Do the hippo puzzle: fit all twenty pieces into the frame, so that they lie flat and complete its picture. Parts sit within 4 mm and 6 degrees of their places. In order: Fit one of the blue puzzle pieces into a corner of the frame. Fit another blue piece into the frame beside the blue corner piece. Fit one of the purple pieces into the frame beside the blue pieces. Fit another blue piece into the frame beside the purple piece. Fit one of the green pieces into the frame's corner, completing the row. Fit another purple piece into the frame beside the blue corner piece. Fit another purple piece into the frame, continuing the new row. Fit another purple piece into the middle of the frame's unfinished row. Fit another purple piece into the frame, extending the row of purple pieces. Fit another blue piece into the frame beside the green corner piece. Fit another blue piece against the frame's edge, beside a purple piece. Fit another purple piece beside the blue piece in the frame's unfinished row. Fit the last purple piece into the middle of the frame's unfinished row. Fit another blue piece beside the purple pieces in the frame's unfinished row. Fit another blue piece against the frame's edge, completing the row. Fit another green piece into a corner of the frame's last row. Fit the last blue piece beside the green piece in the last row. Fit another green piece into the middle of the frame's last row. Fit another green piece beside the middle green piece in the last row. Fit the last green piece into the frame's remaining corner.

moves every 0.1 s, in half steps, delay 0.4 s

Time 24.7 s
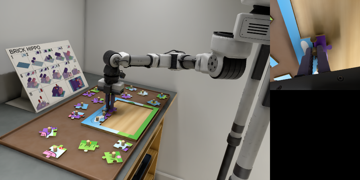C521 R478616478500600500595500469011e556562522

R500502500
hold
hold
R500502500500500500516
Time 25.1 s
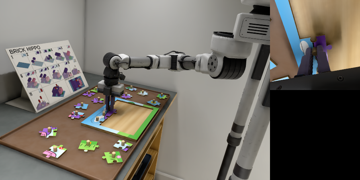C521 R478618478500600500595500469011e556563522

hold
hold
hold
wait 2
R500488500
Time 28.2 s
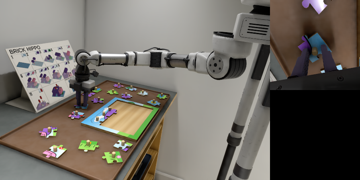C521 R444620486500600499593500463027e530559510

hold
hold
hold
hold
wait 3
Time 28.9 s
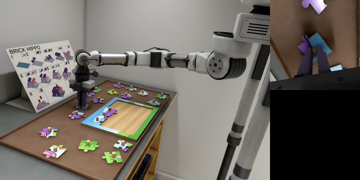C521 R444620486500600499593500463011e531559510

R500474500
R500450500500496500500
R508446502500482500500
R520460502502464499500
R531480505500440500500e525496518
R539494507499420498500
R545502506499410498500
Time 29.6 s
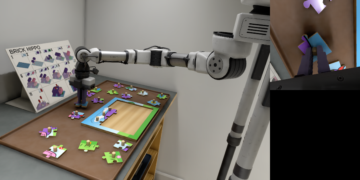C521 R444615486500600499593500464011e530557511

R548500506500406500500
R549500508500404500500
R548500506501402497500
R548502506501402497500
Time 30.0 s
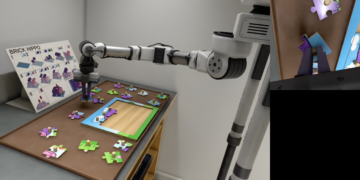C521 R450610487500600500600500505011e535554514

R548502506499402498500
R548500506499402498500
R548500506499402498500e545498517
R548500506499402498500e547500516
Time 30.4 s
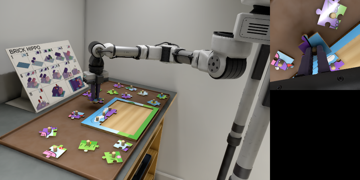C521 R459609488500600500579500562011e544553519

R548500506499404498500e543496514
R545500506499410498500
R541502506499418498500
R531504505499436498500
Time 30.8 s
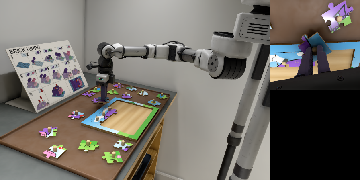C521 R469610490500600501517499598011e553551524

R521508504500456500500
R510522501500478500500
R503534501
R500528500
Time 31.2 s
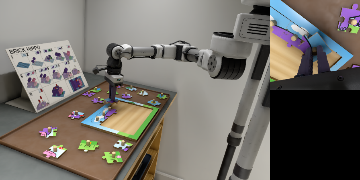C521 R480610491500600500445500583011e563550526

hold
hold
hold
hold
